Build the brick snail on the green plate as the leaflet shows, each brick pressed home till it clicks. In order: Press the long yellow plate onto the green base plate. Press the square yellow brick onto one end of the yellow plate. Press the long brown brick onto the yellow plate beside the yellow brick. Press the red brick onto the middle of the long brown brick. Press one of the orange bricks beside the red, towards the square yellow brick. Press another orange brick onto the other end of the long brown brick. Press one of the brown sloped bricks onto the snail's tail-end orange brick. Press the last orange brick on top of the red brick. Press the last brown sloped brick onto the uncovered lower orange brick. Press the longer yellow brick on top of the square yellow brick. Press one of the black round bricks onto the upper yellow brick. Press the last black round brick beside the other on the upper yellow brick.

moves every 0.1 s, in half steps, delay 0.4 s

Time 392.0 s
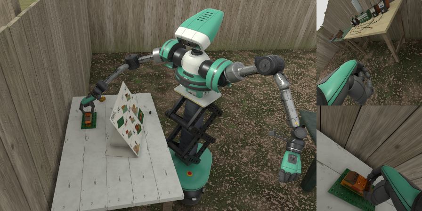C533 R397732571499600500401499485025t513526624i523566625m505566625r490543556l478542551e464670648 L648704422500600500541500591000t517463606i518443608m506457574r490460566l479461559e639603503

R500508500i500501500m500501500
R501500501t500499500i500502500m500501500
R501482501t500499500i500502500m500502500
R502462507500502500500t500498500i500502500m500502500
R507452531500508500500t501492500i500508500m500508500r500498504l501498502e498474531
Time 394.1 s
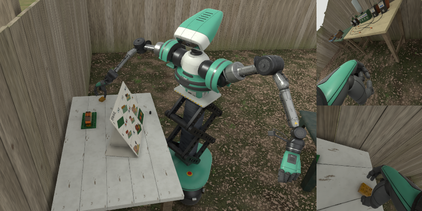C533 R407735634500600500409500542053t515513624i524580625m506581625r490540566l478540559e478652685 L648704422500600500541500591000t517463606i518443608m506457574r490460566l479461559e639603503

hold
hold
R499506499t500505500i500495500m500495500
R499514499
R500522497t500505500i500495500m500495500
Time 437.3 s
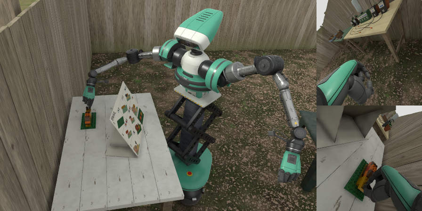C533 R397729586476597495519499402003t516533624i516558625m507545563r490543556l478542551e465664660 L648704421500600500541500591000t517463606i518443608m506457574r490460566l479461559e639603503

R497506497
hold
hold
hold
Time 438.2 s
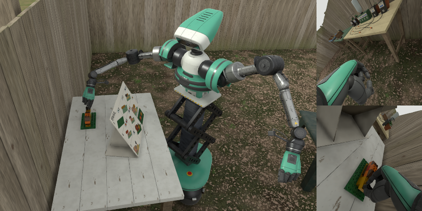C533 R396730585475597495518500402003t515533624i516558625m507545563r490543556l478542551e465664659 L648704422500600500541500591000t517463606i518443608m506457574r490460566l479461559e639603503

R500508500
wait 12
R499510501501500496500
R497508500501500490500
R497508500500498494500
R500510500499498501500
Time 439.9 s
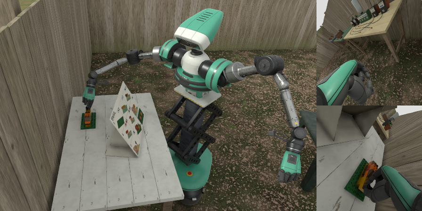C533 R396730585475597495518500402003t515533624i516558625m507545563r490543556l478542551e465665659 L648704422500600500541500591000t517463606i518443608m506457574r490460566l479461559e639603503

R503508503497500509500
R503508503500500511500
Rt503517494i502484494
R500508500503500497500
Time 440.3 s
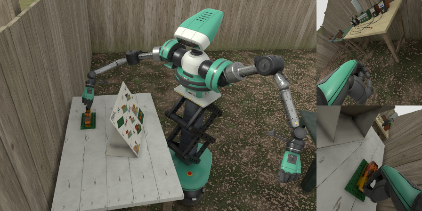C533 R396730585477597494519499402003t515533624i516558625m507545563r490543556l478542551e465665658 L648704421500600500541500591000t517463606i518443608m506457574r490460566l479461559e639603503

R497508500503500494500
R499508501503500494500
R499510501
hold
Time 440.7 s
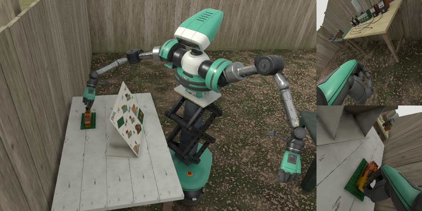C533 R396730585473596494519499402003t515533624i516558625m507545563r490543556l478542551e465665660 L648704422500600500541500591000t517463606i518443608m506457574r490460566l479461559e639603503

hold
hold
hold
R500510500503500500500
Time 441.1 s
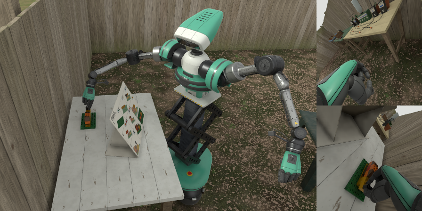C533 R396730585475597495519499402003t516533624i516558625m507545563r490543556l478542551e465665658 L648704422500600500541500591000t517463606i518443608m506457574r490460566l479461559e639603503

R500510500506500500500
hold
R499510501500500500500
R500510503496500499500
R499510504493500499500
hold
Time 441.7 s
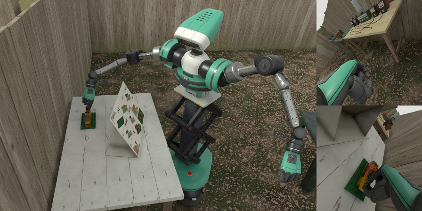C533 R396730585475597497519501402004t516533624i516558625m507545563r490543556l478542551e465665658 L648704422500600500541500591000t517463606i518443608m506457574r490460566l479461559e639603503

R499510501503500500500
R500510500506500500500
hold
hold
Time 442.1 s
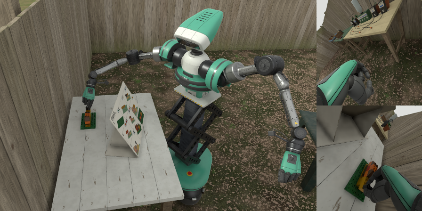C533 R396731585475597492518497402003t516533624i516558625m507545563r490543556l478542551e465665659 L648704422500600500541500591000t517463606i518443608m506457574r490460566l479461559e639603503

hold
R499510501500500497500
R499512501498500493500
R499512501503500491500
R499510499508500494500
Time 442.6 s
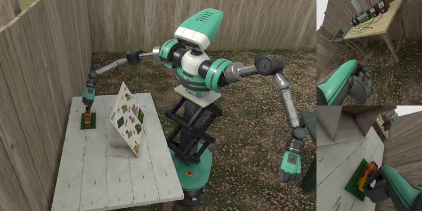C533 R396730585475597494518499402004t516533624i516558625m507545563r490543556l478542551e465665659 L648704422500600500541500591000t517463606i518443608m506457574r490460566l479461559e639603503

R501512499511500503500
R503512500507500513500
R504512504498498514500
R503512506489498509500
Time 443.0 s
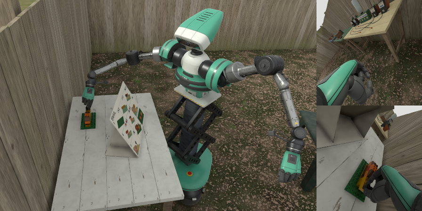C533 R396730585479598495518499402004t516533624i516558625m507545563r490543556l478542551e465665656 L648704422500600500541500591000t517463606i518443608m506457574r490460566l479461559e639603503

R500512506490500502500
R499510501501500493500
R497510500507500490500
hold
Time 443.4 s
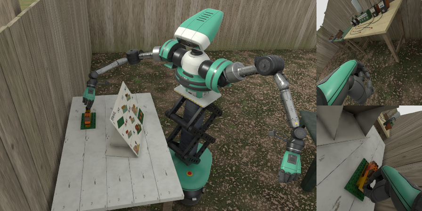C533 R396731585471596493519499402004t516533624i516557625m507545563r490543556l478542551e466665661 L648704422500600500541500591000t517463606i518443608m506457574r490460566l479461559e639603503

hold
hold
hold
R500512500503500500500
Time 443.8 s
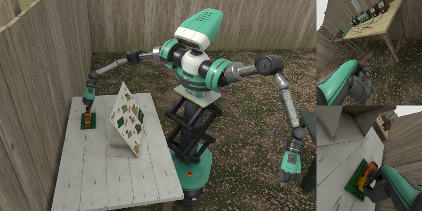C533 R396731585475597494518498402004t516533624i516558625m507545563r490543556l478542551e465665659 L648704421500600500541500591000t517463606i518443608m506457574r490460566l479461559e639603503

Rt501517494i503485494
hold
hold
R500512503
hold
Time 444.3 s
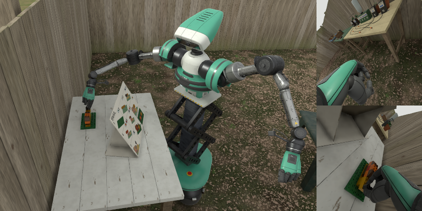C533 R396731585475597494518499402004t516533624i516558625m507545563r490543556l478542551e465665659 L648704422500600500541500591000t517463606i518443608m506457574r490460566l479461559e639603503

hold
hold
hold
R499504501t500509498i501492498
R501506501t500499500i500499500
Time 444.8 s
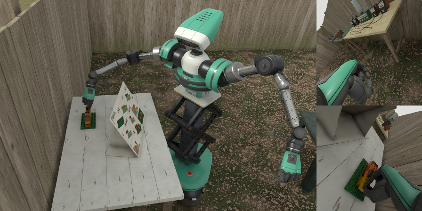C533 R396730585475597494518499402004t516533624i516558625m507545563r490543556l478542551e465665659 L648704422500600500541500591000t517463606i518443608m506457574r490460566l479461559e639603503

R501504501i500501500
Rt500499500i500502500
R501502501t500499500i500503500
R501500501t500498500i500503500
R500498500t500495500i499507500m500498503r500499502l500499503
R500496500t500497500i499508500m500499504r500498506
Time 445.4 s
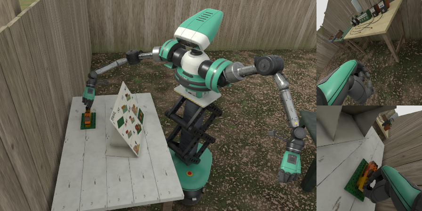C533 R396730585475597495518499402006t516531624i516559625m507545563r490543556l478542551e465665659 L648704421500600500541500591000t517463606i518443608m506457574r490460566l479461559e639603503

R500496500i499505500m500499508r500499505l501498506
R500496500t499500500r500499503l500499503
R500496500i500499500r500498503l500500503
Rm499500502r500498503l500500502
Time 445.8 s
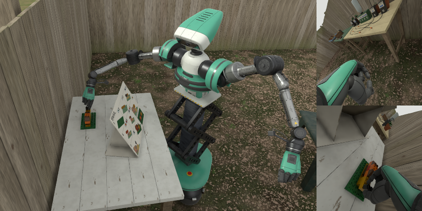C533 R396730585475597495518500402013t516527624i516565625m507544565r490542558l478541553e465665659 L648704421500600500541500591000t517463606i518443608m506457574r490460566l479461559e639603503

Rm499500502r500499503
Rr500501503l501499503
Rm500500502
Rl500500501
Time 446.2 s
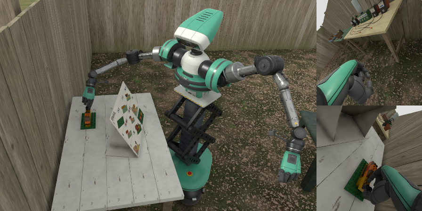C533 R396729585475597495518500402013t515527624i515567625m506543572r490539564l478540557e465665659 L648704421500600500541500591000t517463606i518443608m506457574r490460566l479461559e639603503

Rt500503500i500498500
Rt500505500i500496500
R500498503t500505500i500495500l501499500
Rt500505500i500495500
Rt500505500i500495500
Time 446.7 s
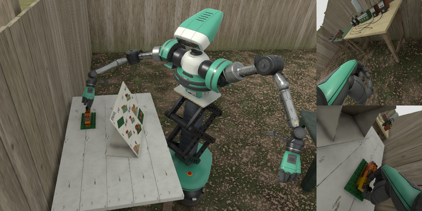C533 R396729585475597495518500402013t515527624i515567625m506543574r490540566l478540559e465665659 L648704421500600500541500591000t517463606i518443608m506457574r490460566l479461559e639603503

Rt500505500i500495500
Rt500501500i500499500
Rt501507497i501493497m500500499r500500499l500500499
Rt501514495i502487495m500500497r500500497l500500498
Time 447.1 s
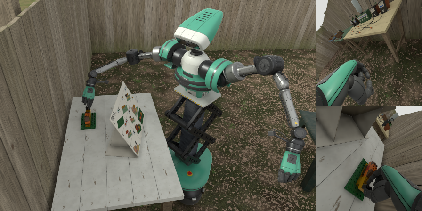C533 R396729585475597495518500402005t515533625i515561626m506543574r490540566l479539559e465665659 L648704422500600500541500591000t517463606i518443608m506457574r490460566l479461559e639603503

Rt502518494i503483494l500500497
Ri503484494m500500497r500500497
Rm500500497r500500497l501501497
Rm500500497
Rm500500497r499500497l501501498
R500502500m500500497r499500497l500500498
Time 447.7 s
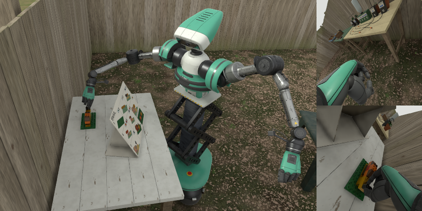C533 R396729585475597495518500402002t515534624i516559625m506544571r491540564l479539557e465665659 L648704421500600500541500591000t517463606i518443608m506457574r490460566l479461559e639603503

R501504501
R501508501m500500497r500501497l500500498
hold
R500508500
Rm500501498r500501499l500501499
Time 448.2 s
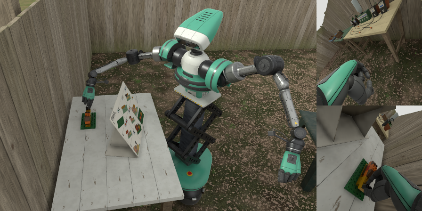C533 R396729585475597495518500402002t515534624i516559625m506544567r490540559l479540554e465665659 L648704421500600500541500591000t517463606i518443608m506457574r490460566l479461559e639603503

hold
hold
Rr500501499l500501499
R500508500
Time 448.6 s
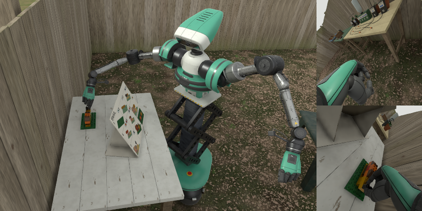C533 R396730585475597495518499402002t515534624i516559625m506544564r490541557l479540552e465665659 L648704421500600500541500591000t517463606i518443608m506457574r490460566l479461559e639603503

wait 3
R500506500t502508498i501492498 Lt500506501i499494500
R500504500t500501500i500500501 Lt500511501i499488500
R499502501t500499500i500501500 Lt499516500i498484499
R499498501t500498500i500501500 Lt499512501
R499478501t500498500i500501499 Lt500508501i499494500
R500456508500500497500t500497500i500502500 Lt500503500
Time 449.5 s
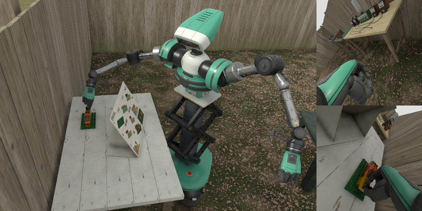C533 R396730585475597495518499402003t515534624i516560625m506545563r490542556l478542551e465665659 L648704422500600500541500591003t517466606i518440608m506457574r490460566l479461559e639603503

R501442537502502486500t500492500i499509500m500499504r500500503l500499503
R500440566504504476500t500489500i499511500r500499504
R499456579505504472500m500499508r500498508l501498506
R498476575505504472500t501495500m500500506l500499503
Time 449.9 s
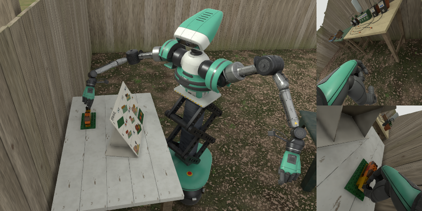C533 R396727585475597495518500402006t514532625i516562625m507545563r490542556l478542551e465663661 L648704421500600500541500591024t516480607i516426607m506457574r490460566l479461559e639603503

R497492558505504477500m500500506
R500496538504502484500r500500502l500500502
R501498520m500500502r500500502
hold
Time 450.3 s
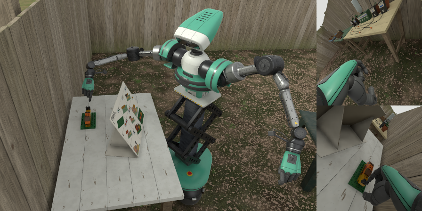C533 R397717599491600498516499401021t514521625i515572625m507543569r490540562l478540555e465660663 L648704422500600500541500591025t517481607i516426608m506457574r490460566l479461559e639603503

Rl500500502
hold
hold
Rl501499501
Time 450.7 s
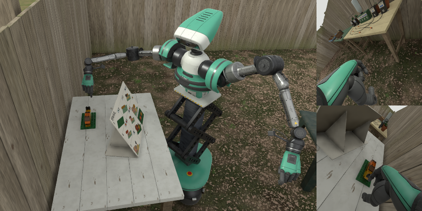C533 R397716606501600500515500401023t515520625i515573625m507543573r490540565l478540558e465659662 L648704421500600500541500591025t517481607i516426608m506457574r490460566l479461559e639603503

Rm500500501
hold
hold
hold
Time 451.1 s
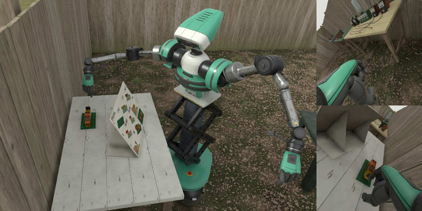C533 R397716606501600500515500401023t515520625i515573625m507543574r490540566l478540559e465659662 L648704421500600500541500591025t517481607i516426608m506457574r490460566l479461559e639603503

hold
hold
hold
hold
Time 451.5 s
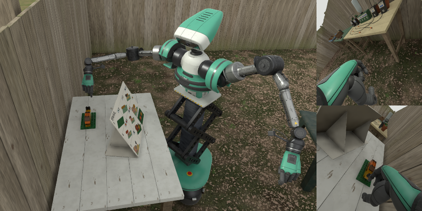C533 R397716606501600500515500401023t515520625i515573625m507543574r490540566l479539560e465659662 L648704421500600500541500591025t517481607i516426608m506457574r490460566l479461559e639603503

done
